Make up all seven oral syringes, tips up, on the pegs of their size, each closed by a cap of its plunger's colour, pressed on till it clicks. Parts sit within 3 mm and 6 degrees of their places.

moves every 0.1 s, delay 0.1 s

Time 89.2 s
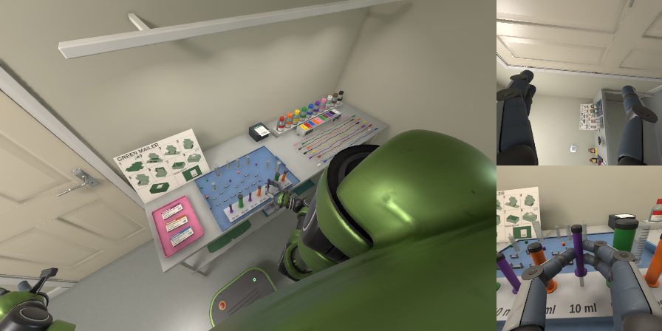C551 R531701377444502583583499556007t500488644i512511646m488511646e541658274 L341627257408500538500600500126t500575645i512426647m488426647e458657208 E467552

R500520499
R500517499
R500512499
hold
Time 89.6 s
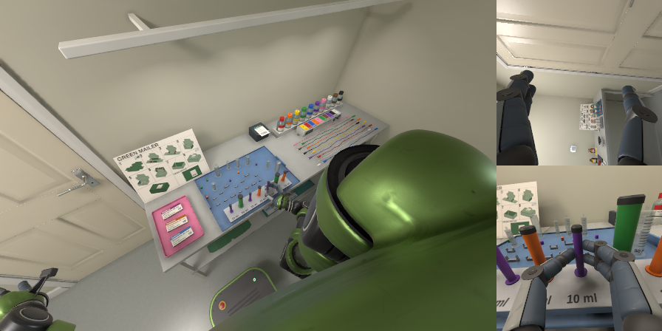C551 R531707377445501583583499555006t500488644i512511646m488511646e543658277 L341627257408500538500600500126t500575645i512426647m488426647e458657208 E467552

hold
hold
Rt500516493i500484493m500484493
hold
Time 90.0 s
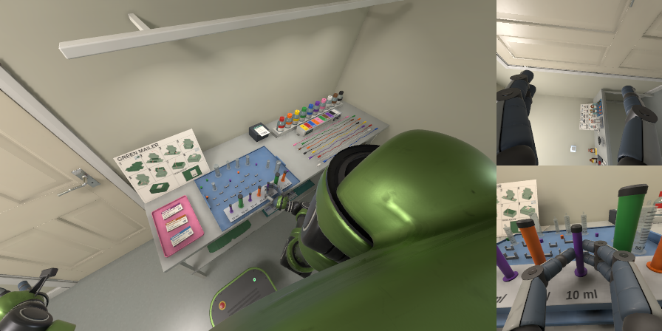C551 R531709377444501583583499556006t500487644i512511646m488511646e543658279 L341627257408500538500600500126t500575645i512426647m488426647e458657209 E467552

R500500499t500508497i500492497m500492497
R500499499t500501500i500500501m500500501
R500498499t500499500i500502500m500502500
Rt500498500i500503500m500503500
R500493500t500497499i500503499m500503499
R500484500t500492500i500509500m500509500
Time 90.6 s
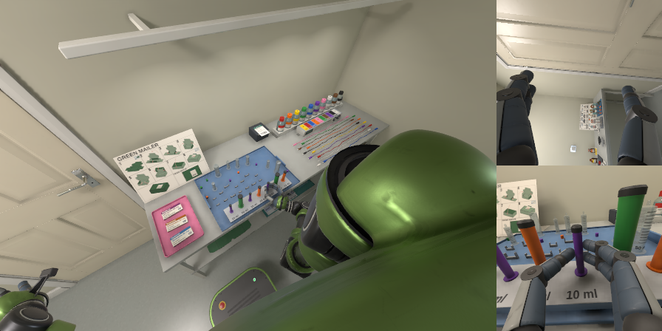C551 R531708377444502583583499556011t500485645i512514647m488513647e543658278 L341627257408500538500600500126t500575645i512426647m488426647e458657208 E467552

R500470499t500486501i500513500m500514500
R501455499t500489501
R500443498m500507500
R501434499
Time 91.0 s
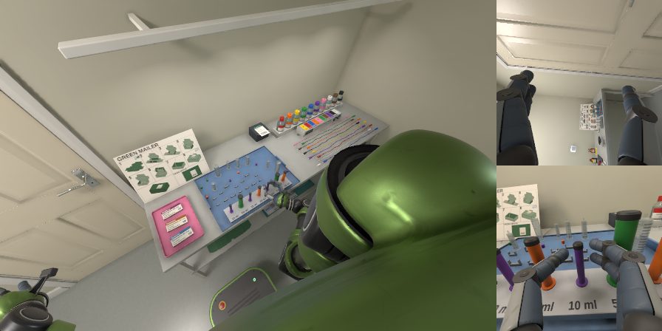C551 R531701377444502583583499556034t500474645i512525647m488525647e541658273 L341627257408500538500600500126t500575645i512426647m488426647e458657208 E467552

R500438503498501499500t500499500
R499452512494502498500
R497472524489503496500
R496490536484504495500
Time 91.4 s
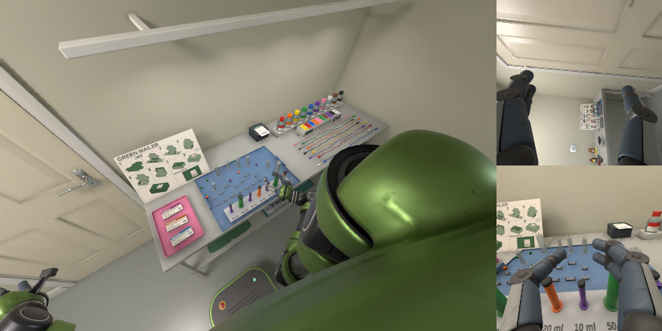C551 R531681379445505584584500555038t500472646i512527647m488527647e538658267 L341627257408500538500600500126t500575645i512426647m488426647e458657209 E467552

R495501544480506494500
R493505547479508494500
R491504548479510494500
R488502547479511494500
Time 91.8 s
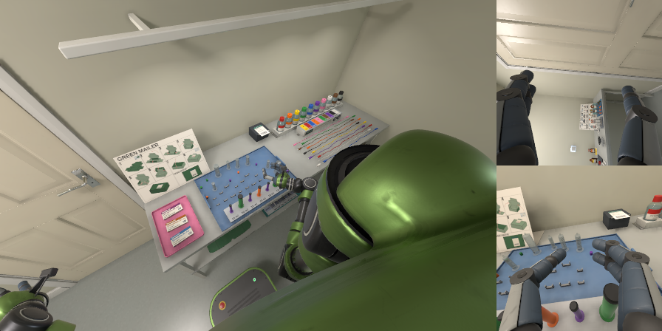C551 R529680392451526583587505549039t500471646i512527647m488527647e541658274 L341627257408500538500600500126t500575645i512426647m488426647e458657208 E467552

R485499547479512495500
R481497545479513497500
R475495543479514498500
R470493539479514499500
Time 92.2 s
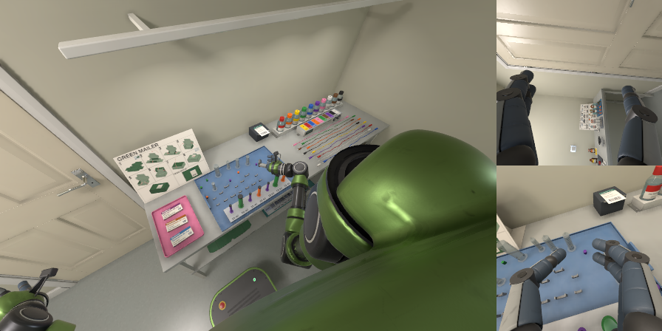C551 R524681408464548580593510536039t500471646i512527647m488527647e543657285 L341627257408500538500600500126t500575645i512426647m488426647e458657208 E467552

R464493534480513500500
R459493529479513501500
R453495523479512502500
R449496518479512502500
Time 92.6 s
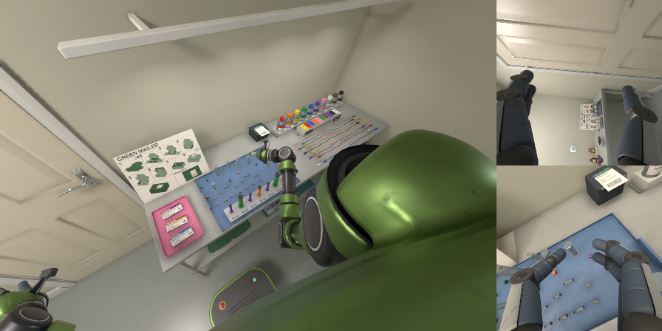C551 R514680420476567570597516518039t500471646i512527647m488527647e542655298 L341627257408500538500600500126t500575645i512426647m488426647e458657208 E467552

R446499511478511502500
R444500505478511501500
R443502499478510501500
R442503493478510500500
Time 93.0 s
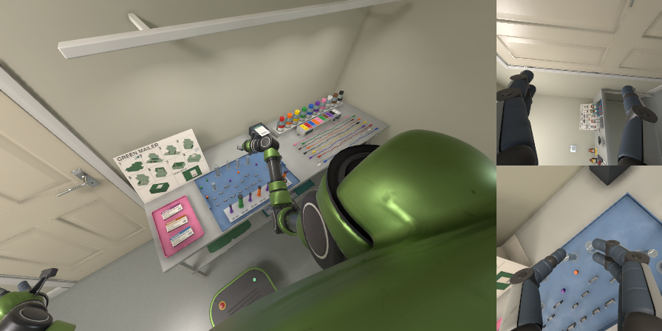C551 R497680424483582554598520501039t500471646i512527647m488527647e536650309 L341627257408500538500600500126t500575645i512426647m488426647e459657208 E467552

R442504488477509499500
R443504483477510498500
R444503479477510497500
R445503475478511496500
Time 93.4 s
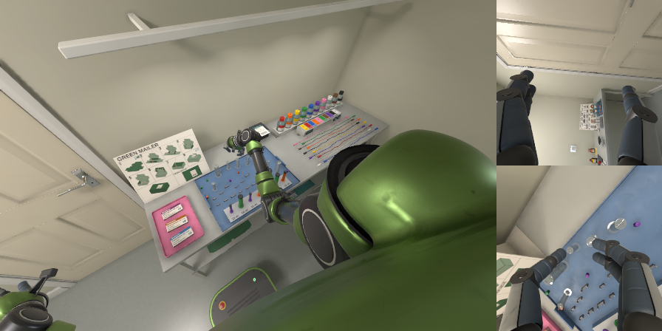C551 R478682421488594533597518485039t500471646i512527647m488527647e527645318 L341627257408500538500600500126t500575645i512426647m488426647e459657208 E467552

R447501472479511495500
R449500470481511495500
R458502473484509495500
R471507480489506496500
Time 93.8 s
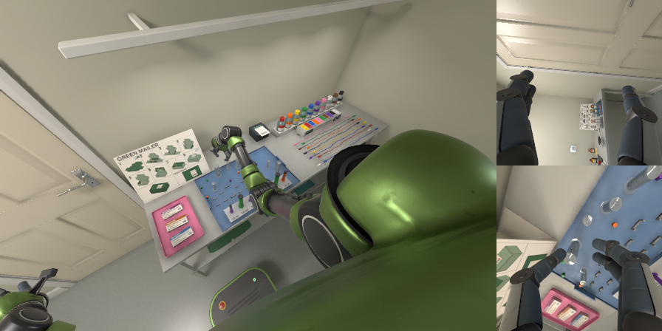C551 R460683412496599510595507470039t500471646i512527647m488527647e516639324 L341627257408500538500600500126t500575645i512426647m488426647e459657208 E467552

R485511488494504498500
R494512495
R499510498
R501506499
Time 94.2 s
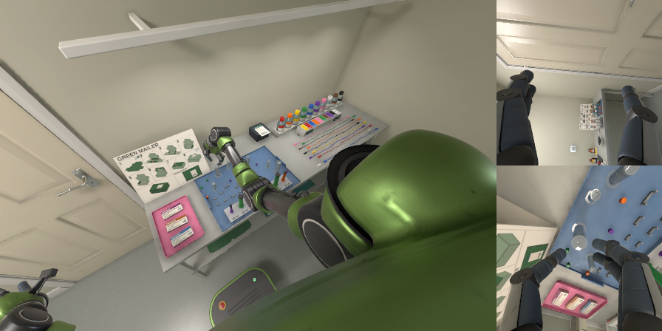C551 R452686407500600500593500464039t500471646i512527647m488527647e512636325 L341627257408500538500600500126t500575645i512426647m488426647e459657208 E467552

R501503499
hold
hold
hold
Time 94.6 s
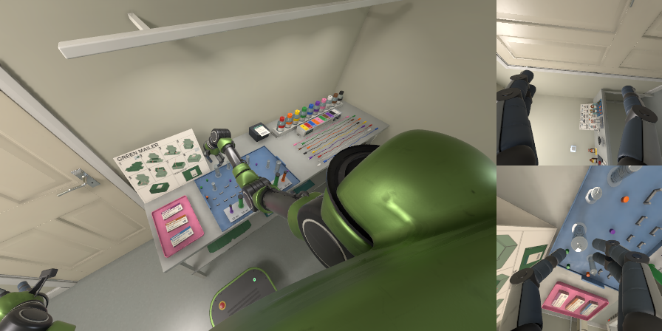C551 R452688407500600500593500463039t500471646i512527647m488527647e511636325 L341627257408500538500600500126t500575645i512426647m488426647e459657208 E467552

R500502500
R500505500
R499512500
R500517500
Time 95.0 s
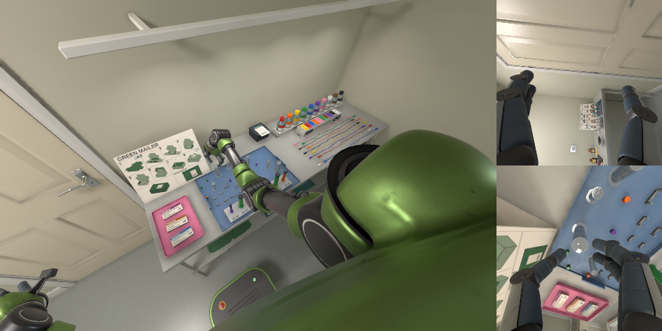C551 R452689407500600500593500463039t500471646i512527647m488527647e511636325 L341627257408500538500600500126t500575645i512426647m488426647e459657208 E467552

R500520499
R501519499
R501515499
R501510499
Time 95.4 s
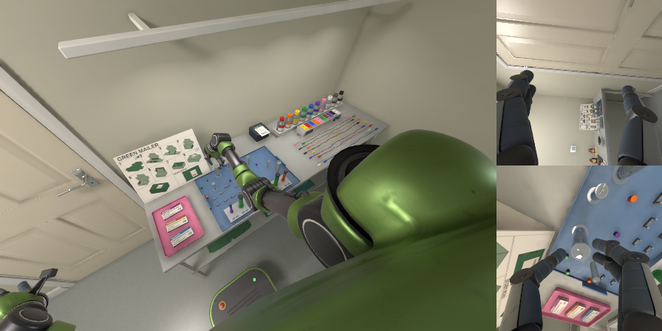C551 R452696407500600500593500463039t500471646i512527647m488527647e511636325 L341627257408500538500600500126t500575645i512426647m488426647e459657208 E467552

hold
hold
R500500499
hold
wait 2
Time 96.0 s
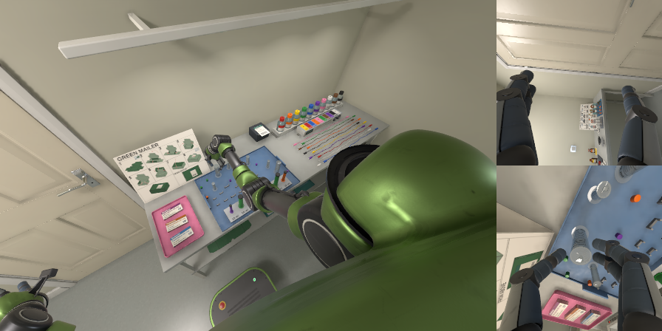C551 R452698407500600500593500463039t500471646i512527647m488527647e511636326 L341627257408500538500600500126t500575645i512426647m488426647e459657208 E467552

Rt500505500i500494500m500494500
hold
Rt500505500i500494500m500494500
Rt500505500i500494500m500494500
Rt500505500i500494500m500494500
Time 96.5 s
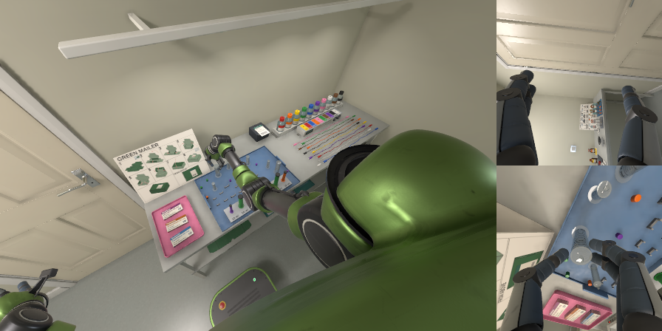C551 R452698407500600500593500463029t500476646i512522647m488522647e511636326 L341627257408500538500600500126t500575645i512426647m488426647e459657208 E467552

Rt500505500i500494500m500494500
Rt500506498i500495498m500495498
Rt500518492i500487494m500487494
Rt500528485i500479490m500479490
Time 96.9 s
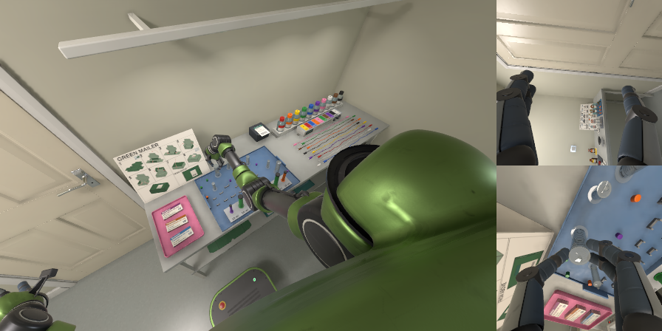C551 R452698407500600500593500463023t500479646i512518647m488519647e511636326 L341627257408500538500600500126t500575645i512426647m488426647e459657208 E467552

Rt500530484i500476489m500476489
R501496499t500528486m500475489
R501492499t500526487
R501482499499500499500
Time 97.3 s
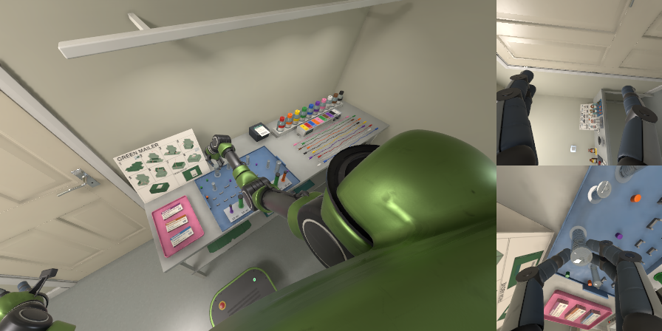C551 R452697407500600500593500463020t500482644i512518646m488519646e511636325 L341627257408500538500600500126t500575645i512426647m488426647e459657208 E467552

R502471498
R504456495
R508444489500500499500
R514437481
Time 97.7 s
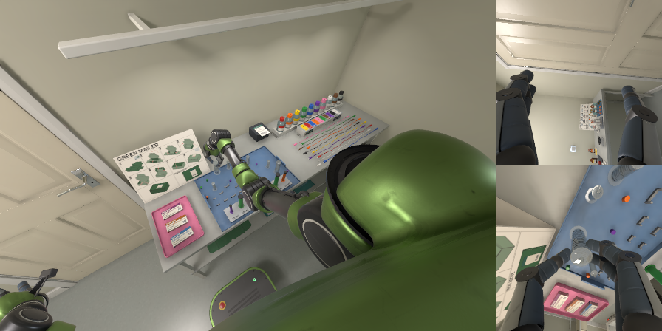C551 R452687407501600500593499464020t500482644i512518646m488519646e511636325 L341627257408500538500600500126t500575645i512426647m488426647e459657208 E467552

R520438471499500498500
R527446462
R534457453
R538470446499500498500
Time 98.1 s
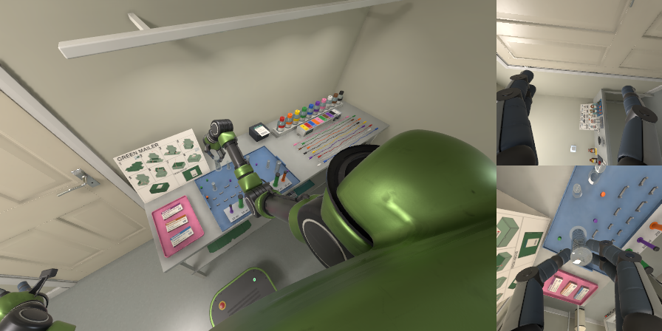C551 R459668398502600500593498464020t500482644i512518646m488519646e514640321 L341627257408500538500600500126t500575645i512426647m488426647e459657208 E467552

R541481441
R543490439
R544495439
R544498439498500498500
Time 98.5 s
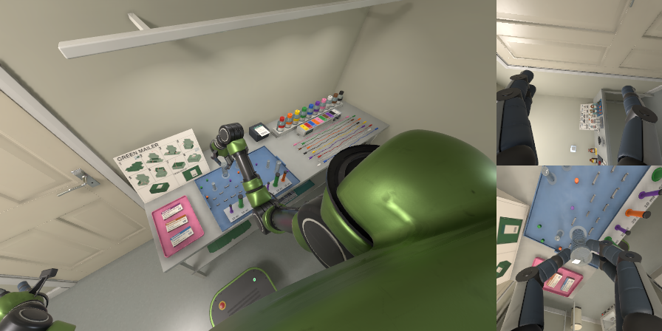C551 R472662379503600500593497464020t500482644i512518646m488519646e521648309 L341627257408500538500600500126t500575645i512426647m488426647e459657208 E467552

R544500438
R541501442
R535501450
R526502463499500499500
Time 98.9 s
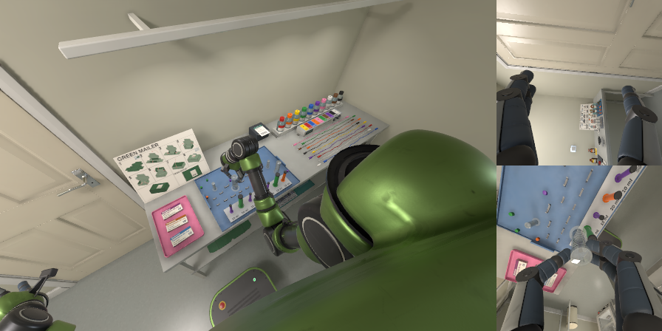C551 R486662360504600499593496464020t500482644i512518646m488519646e530655294 L341627257408500538500600500126t500575645i512426647m488426647e459657208 E467552

R516504478
R507505490
R502505497
hold
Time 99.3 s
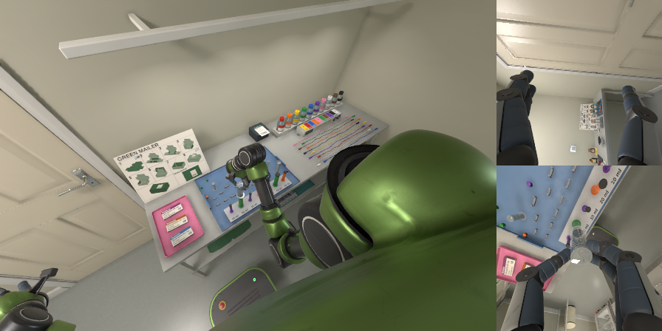C551 R491663353505600498593495463020t500482644i512518646m488519646e535657285 L341627257408500538500600500126t500575645i512426647m488426647e458657209 E467552

R501502499
hold
hold
hold
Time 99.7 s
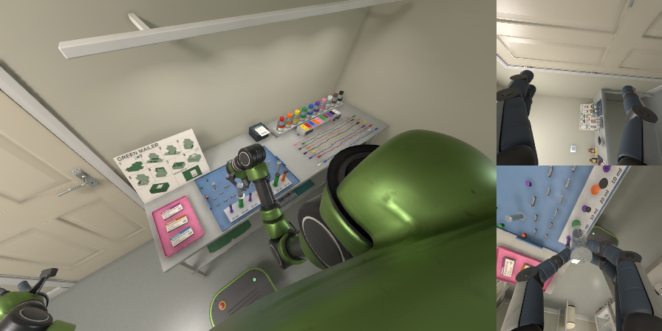C551 R491664352505600498593494464020t500482644i512518646m488519646e535657284 L341627257408500538500600500126t500575645i512426647m488426647e459657208 E467552

hold
Rt500526488m500474488
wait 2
R500501500
R500502500
R500504500
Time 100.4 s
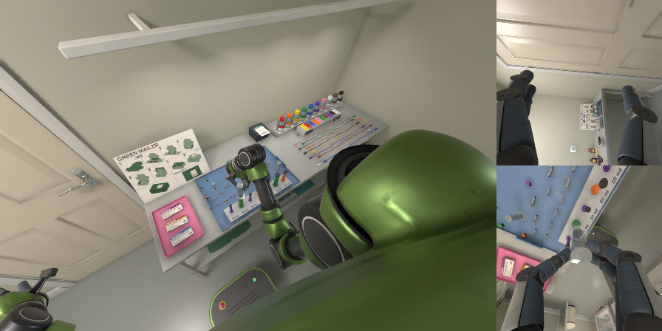C551 R491664353505600498593494464020t500482644i512518646m488519646e535657284 L341627257408500538500600500126t500575645i512426647m488426647e459657208 E467552

R500504499
R501506499
R501508499
R501514499
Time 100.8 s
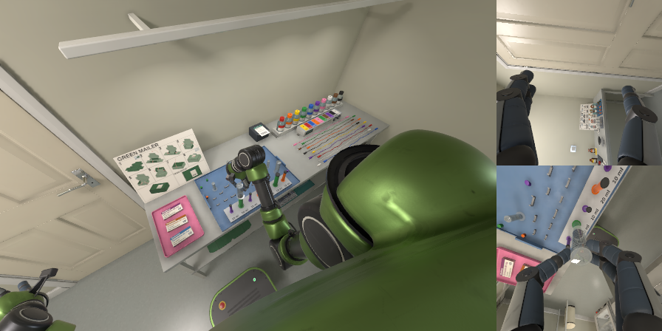C551 R491665353505600498593494464020t500482644i512518646m488519646e536657284 L341627257408500538500600500126t500575645i512426647m488426647e459657208 E467552

R501520499
R501528499
R501536499
R501543499
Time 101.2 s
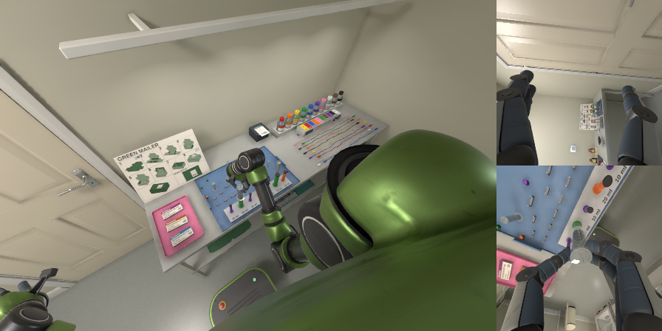C551 R490670353505600498593495464019t500482644i512518646m488519646e537658281 L341627257408500538500600500126t500575645i512426647m488426647e459657209 E467552

R501545500
R502546499
R502544499
R502538499
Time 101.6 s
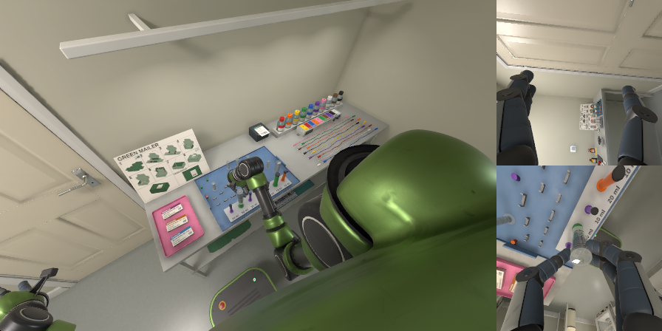C551 R490682353505600498593494463019t500482644i512518646m488519646e539658277 L341627257408500538500600500126t500575645i512426647m488426647e459657209 E467552

R501530499
R501521499
hold
hold
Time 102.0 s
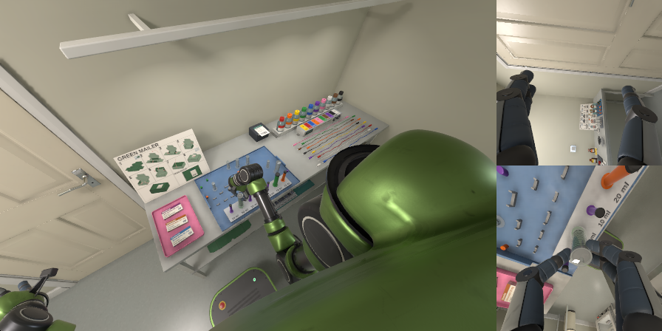C551 R490691353505600498593495463019t500482644i512518646m488519646e541658274 L341627257408500538500600500126t500575645i512426647m488426647e458657209 E467552

Rt500527486i500477490m500476490
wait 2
R501504499t500514495i500488496m500487496
R502500499t500500501i500499500m500499500
R502499499t500498500i500501500m500501500
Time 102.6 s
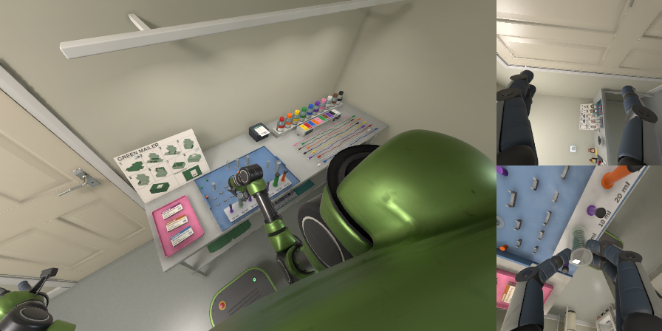C551 R490691353505600498593495463020t500482643i512518646m488519646e541658274 L341627257408500538500600500126t500575645i512426647m488426647e459657209 E467552

Rt500497500i500502500m500502500
R501498499500500501500t500497500i500503500m500503500
R502494500t500493500i500508500m500507500
R506488505t500492501i500508500m500507500
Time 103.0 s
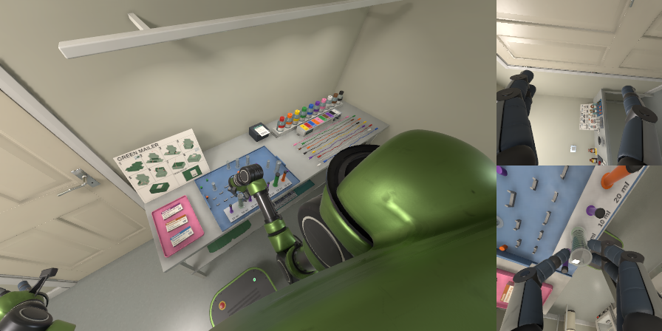C551 R491691353505600498593494463026t500478644i512521646m488522646e541658273 L341627257408500538500600500126t500575645i512426647m488426647e459657208 E467552

R512484512t500494501
R523483524501500501500
R533485534
R540488542
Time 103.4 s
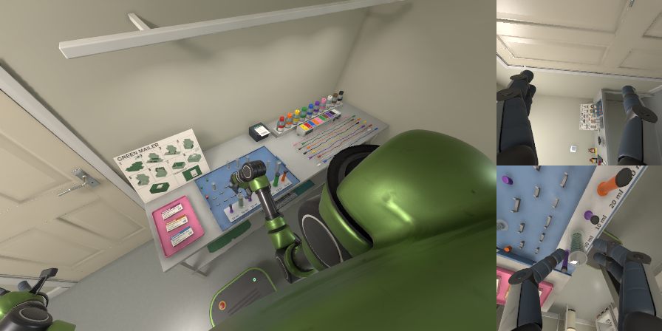C551 R494687356504600498593495464040t500471645i512528646m488529646e540658276 L341627257408500538500600500126t500575645i512426647m488426647e459657209 E467552

R543491545500499501500
R544494545
R544496545
R544497545501500501500
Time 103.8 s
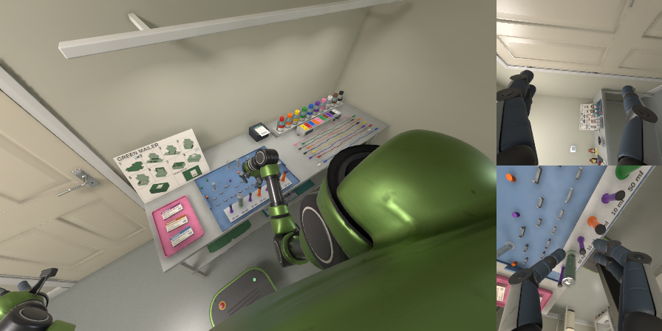C551 R507684371503600498593497464041t500471645i512529646m488529646e538657286 L341627257408500539500600500126t500575645i512426647m488426647e459657208 E467552

R543498546
R544499546
R544499546
R544500546501500500500
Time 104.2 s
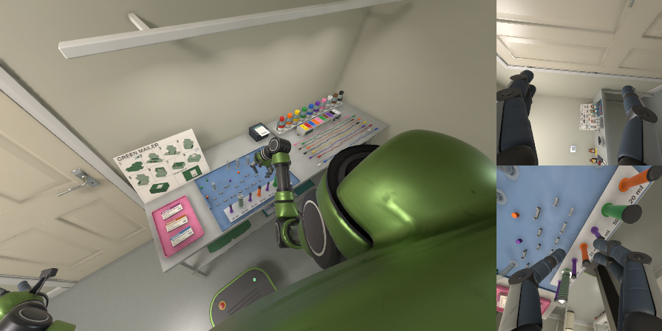C551 R521683386502600499593498464041t500471645i512529646m488529646e540654299 L341627257408500539500600500126t500575645i512426647m488426647e459657208 E467552

R543500546
R543501545501500501500
R542502544
R538505540
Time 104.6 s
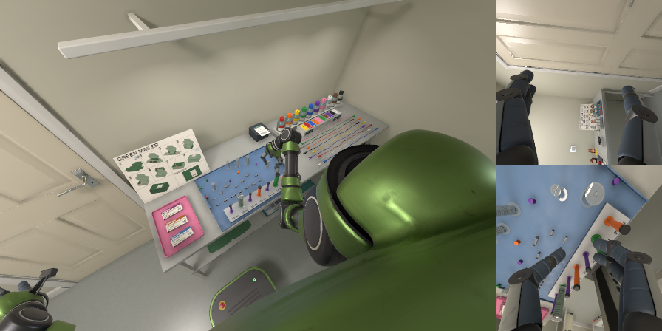C551 R535684402501600499593499464041t500471645i512529646m488529646e544649312 L341627257408500539500600500126t500575645i512426647m488426647e459657208 E467552

R532508533
R522509521501500500500
R511509510
R504506503
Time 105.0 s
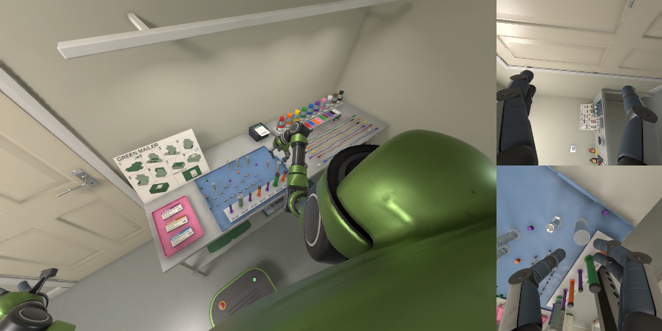C551 R546686414500600499593500464041t500471645i512529646m488529646e549643323 L341627257408500539500600500126t500575645i512426647m488426647e458657208 E467552

R500503500
hold
hold
hold
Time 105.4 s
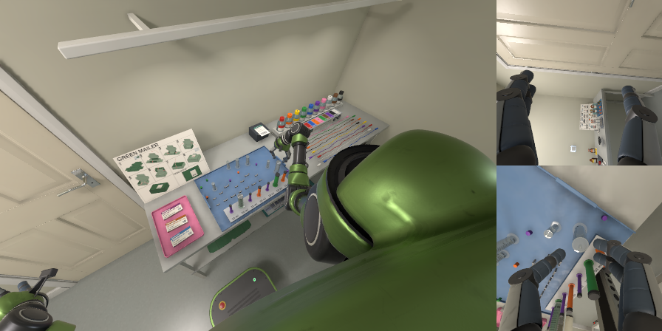C551 R548688415500600500593500464041t500471645i512529646m488529646e549642324 L341627257408500538500600500126t500575645i512426647m488426647e459657208 E467552

hold
R500502498
R500506498
R500512498
R500517498
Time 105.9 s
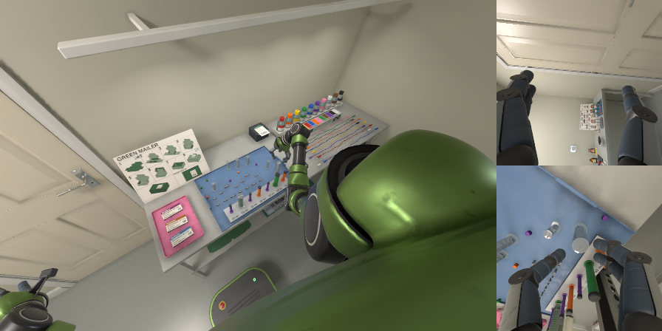C551 R548689415500600500593500464041t500471645i512529646m488529646e549642324 L341627257408500538500600500126t500575645i512426647m488426647e458657208 E467552

R500520498
R500520499
R500515499
R500510499
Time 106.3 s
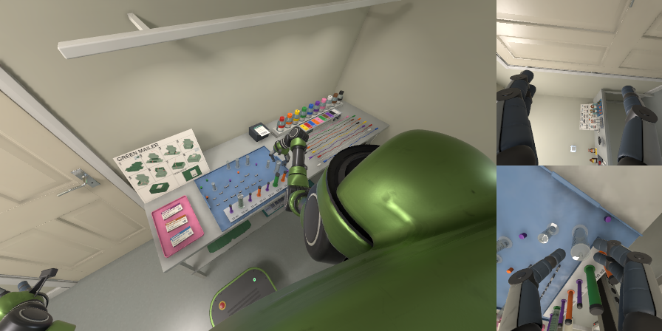C551 R548696415500600500593500464041t500471645i512529646m488529646e549643323 L341627257408500538500600500126t500575645i512426647m488426647e458657208 E467552

hold
hold
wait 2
Rt500504500i500496500m500496500
hold
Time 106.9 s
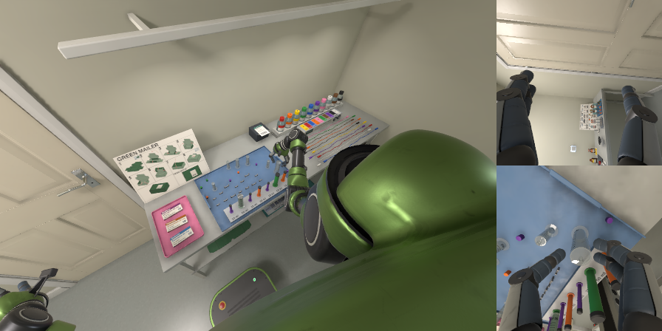C551 R548698415500600500593500464041t500471645i512529646m488529646e549643323 L341627257408500538500600500126t500575645i512426647m488426647e458657208 E467552

Rt500504500i500496500m500496500
Rt500504500i500496500m500496500
Rt500504500i500496500m500496500
Rt500504500i500496500m500496500
Rt500504500i500496500m500496500
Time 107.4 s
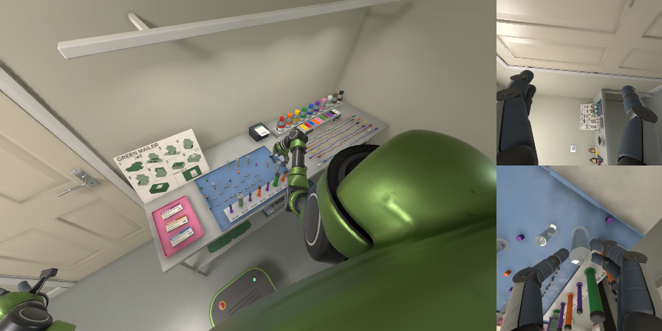C551 R548698415500600500593500464029t500477645i512523646m488523646e549643323 L341627257408500538500600500126t500575645i512426647m488426647e458657208 E467552

Rt500504500i500496500m500496500
Rt500499500i500496500m500501500
Rt500505498i500497499m500496499
Rt500517493i500489496m500487496
